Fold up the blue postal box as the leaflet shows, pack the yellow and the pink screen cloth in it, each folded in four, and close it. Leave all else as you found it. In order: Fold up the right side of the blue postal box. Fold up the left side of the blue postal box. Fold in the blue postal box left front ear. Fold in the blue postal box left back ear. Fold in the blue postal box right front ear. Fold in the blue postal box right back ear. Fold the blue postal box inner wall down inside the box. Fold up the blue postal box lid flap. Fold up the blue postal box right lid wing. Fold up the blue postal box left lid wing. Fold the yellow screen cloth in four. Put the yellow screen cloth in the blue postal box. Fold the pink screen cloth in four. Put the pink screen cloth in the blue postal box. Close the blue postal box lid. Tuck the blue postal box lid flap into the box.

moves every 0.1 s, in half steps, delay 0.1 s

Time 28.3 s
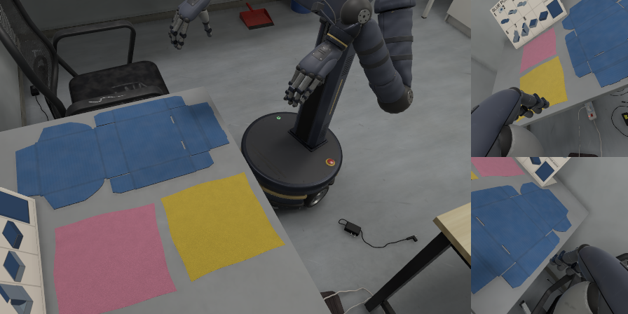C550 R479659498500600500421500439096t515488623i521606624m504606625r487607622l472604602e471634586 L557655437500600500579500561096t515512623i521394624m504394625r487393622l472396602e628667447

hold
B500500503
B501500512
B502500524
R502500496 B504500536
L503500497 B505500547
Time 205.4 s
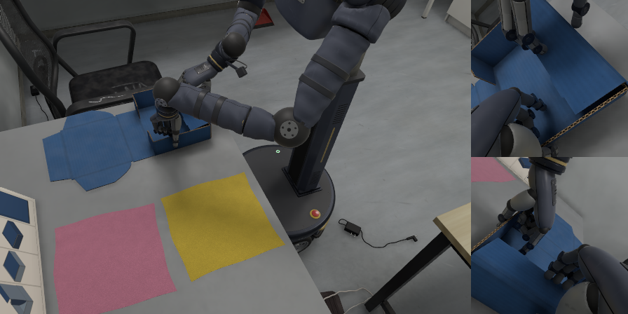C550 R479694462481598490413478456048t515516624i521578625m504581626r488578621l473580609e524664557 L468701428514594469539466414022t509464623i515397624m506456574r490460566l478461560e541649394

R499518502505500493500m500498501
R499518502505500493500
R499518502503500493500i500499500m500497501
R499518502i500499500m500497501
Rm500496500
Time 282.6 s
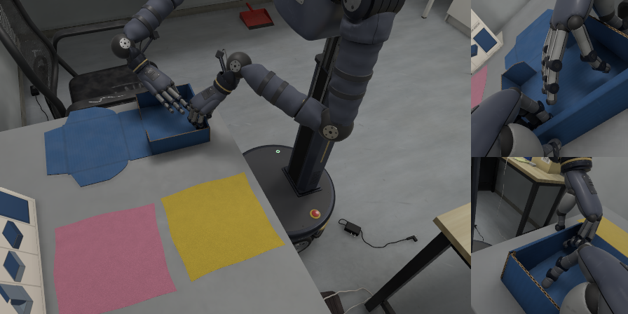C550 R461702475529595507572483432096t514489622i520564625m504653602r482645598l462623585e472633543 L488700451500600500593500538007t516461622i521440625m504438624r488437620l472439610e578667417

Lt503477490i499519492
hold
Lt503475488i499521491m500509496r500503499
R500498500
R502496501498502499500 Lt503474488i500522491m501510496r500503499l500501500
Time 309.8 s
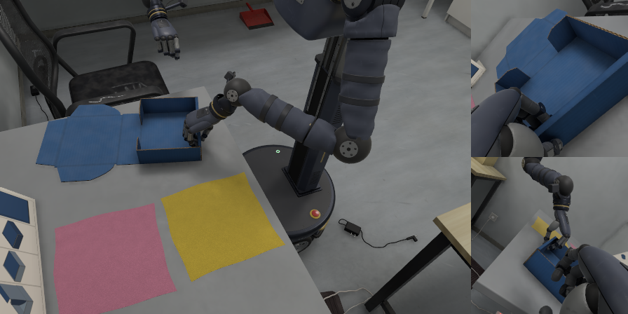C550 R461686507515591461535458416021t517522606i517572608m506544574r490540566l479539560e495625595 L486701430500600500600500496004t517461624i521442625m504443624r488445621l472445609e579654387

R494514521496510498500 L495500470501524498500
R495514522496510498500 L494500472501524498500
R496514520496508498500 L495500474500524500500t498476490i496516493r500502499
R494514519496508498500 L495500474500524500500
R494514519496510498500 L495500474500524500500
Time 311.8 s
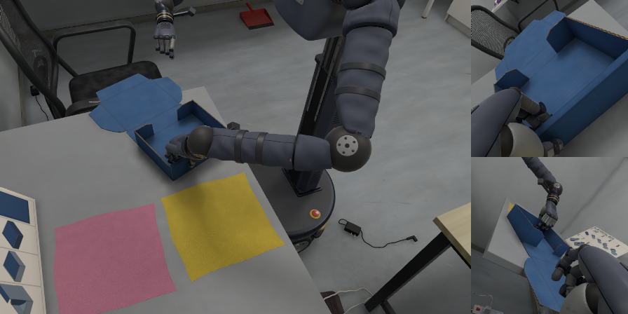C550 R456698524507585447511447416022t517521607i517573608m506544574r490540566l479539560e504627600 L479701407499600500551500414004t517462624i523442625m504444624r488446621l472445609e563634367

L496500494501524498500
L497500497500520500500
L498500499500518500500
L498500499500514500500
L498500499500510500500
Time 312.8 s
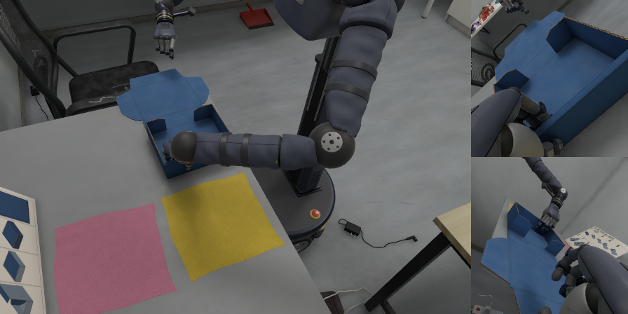C550 R456698524507585447511447416022t517521607i517573608m506544574r490540566l479539560e504627600 L478701406500600500531500405004t517462624i523442625m504444624r488446621l472445609e558634369

R492502499 Lt500500501i500500501m500500501r500500501
R486506497 Lt500501500i500498500m500498500r500498500l500498500
R483510493500498500500 Lt500502499i501497499m500497499r500497500l500497500
R481512494 L500496500t500503499i501496499m500496499r500496500l500495500
R479512494 L502488501500496500500t499509500i500493500m500492501r500491500l500492500
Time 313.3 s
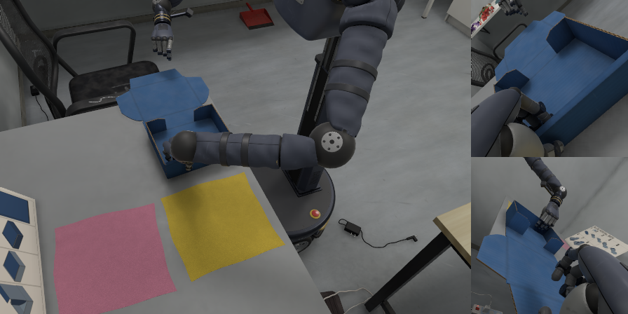C550 R453700523508585447512447416022t517521607i517573608m506544574r490540566l479539560e501630596 L478701406500600500531500405010t517465624i523439625m504441624r488443621l472442609e558634369

R483514495500498500500 L502478501500492500500t499510500i499493500m500492501r500490500l500491501
R485516494 L503472503500488500500t499507500i498495500m500494501r499492500l500491501
R489516495502498501500 L503462508500490500500l500494500e509480484
R491516496502498501500 L504458512500494500500
R494518498500498500500 L500460517500496500500
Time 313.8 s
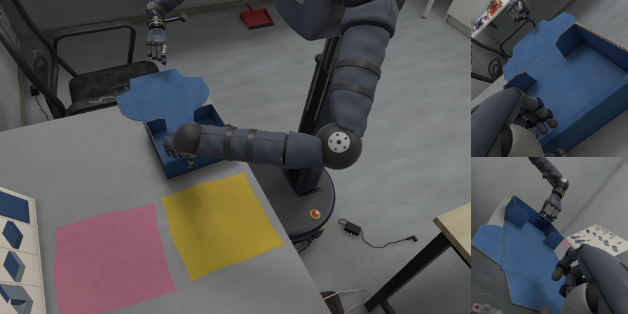C550 R448704521509585448513447416022t517521607i517573608m506544574r490540566l479539560e498634590 L479692408500600500539500408028t516475624i521432625m504432625r487432621l472430609e560630365

R496522498500498500500 L499468523501496498500
R499526497 L500484528
R499526497500498500500 L502500533502498501500r500499500
R499522497 L504508538
R501518498 L504512543504498502500
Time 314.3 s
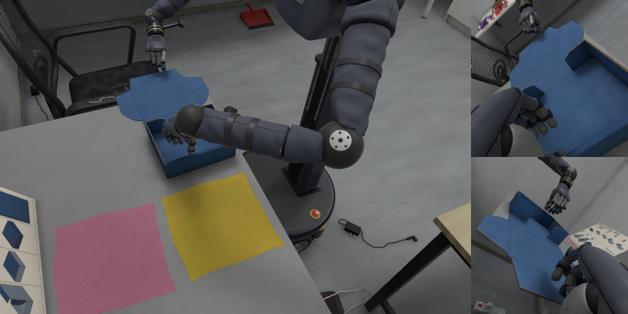C550 R448710521510585448515447417022t517521607i517573608m506544574r490540566l479539560e497639585 L479688415500600501541501409028t516475624i521432625m504432625r487431621l472430609e560631366

R504510495502498501500 L504514545504498502500
R506502491500496500500 L504516545502496501500
R506500485500496500500 L503520540
R510500480 L502520538502498501500
R511500479500498500500 L502522531503500503500
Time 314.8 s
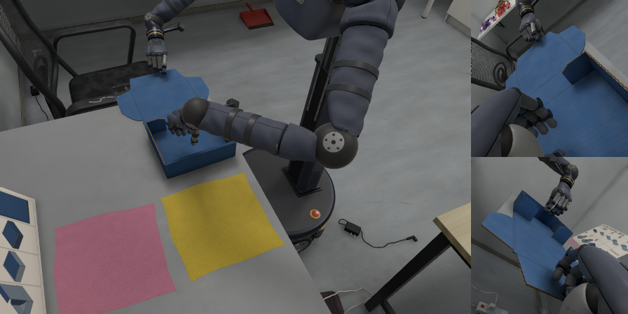C550 R449712518511585448517447417022t517521607i517573608m506544574r490540566l479539560e496640583 L480693427499600502543503410028t516475624i521432625m504432625r487431621l472430609e559636370

R510500480500498500500 L501526530503500503500
R509500484 L501532529502500501500
R506500490500498500500 L500532526504500502500
L500532522
L500530517
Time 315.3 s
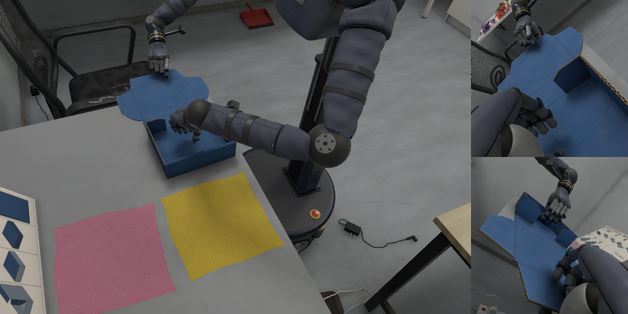C550 R451712514512585448518447417022t517521607i517573608m506544574r490540566l479539560e497640583 L480701435498600505543506410028t516475624i521432625m504432625r487431621l472430609e558641374

L499524513502500501500
L501516509
hold
hold
hold
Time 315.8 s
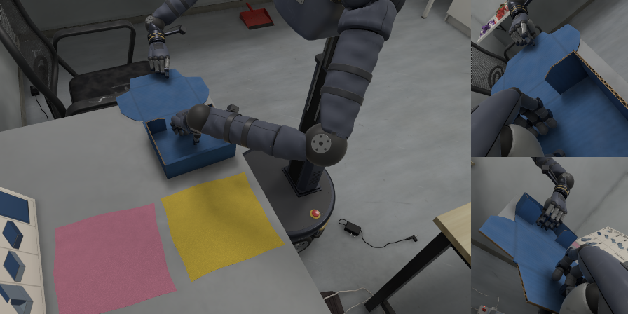C550 R451712514512585448518447417022t517521607i517573608m506544574r490540566l479539560e497640583 L480705437497600506543507410029t515475624i521432625m504432625r487431621l472430609e558642376

L500504500t499499501
L500506500
L502508501
hold
Lt499499500
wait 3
Lt499498500
hold
hold
L500510500
hold
hold
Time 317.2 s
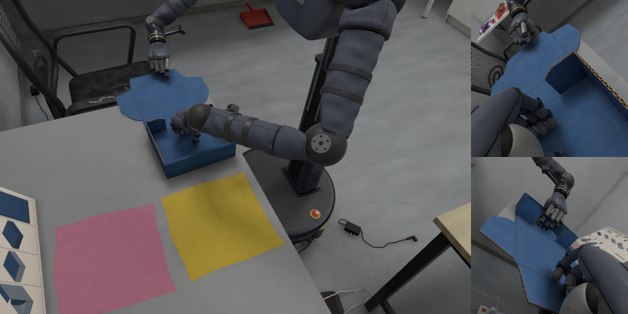C550 R452712514512585448518447417022t517521607i517573608m506544574r490540566l479539560e497640583 L480705437497600506543506410028t515475625i521432625m504432625r487431621l472430609e557642376

R500492500
R503482499 Lt498498499
R503470499
R501458498
R502450496e500470532 L502508501
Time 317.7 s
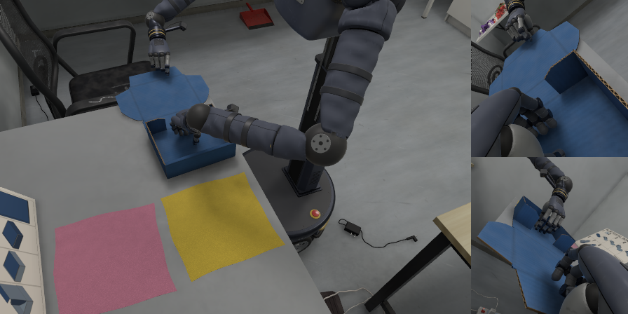C550 R452706514512585449518447417022t517521607i517573608m506544574r490540566l479539560e498637587 L480705437497600506543506410028t515475624i521432625m504432625r487431621l472430609e557642376

R502444494
R501442492
R505442489 L500510500
R506444485
R507444483t500500499
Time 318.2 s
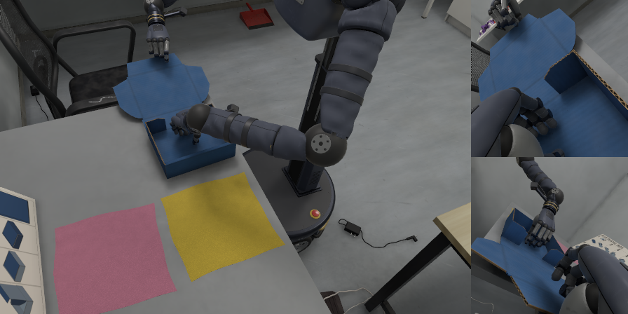C550 R454690511512585449518447417022t517521607i517573608m506544574r490540566l479539560e498629595 L480705437497600506543506410027t515474624i521432625m504432625r487431621l472430609e557643376

R508444481
R508446480e496470516 Lt499499500
R510448476500500500500t500501500e494470515 Lt499500501
R511448474
R511448472502500501500
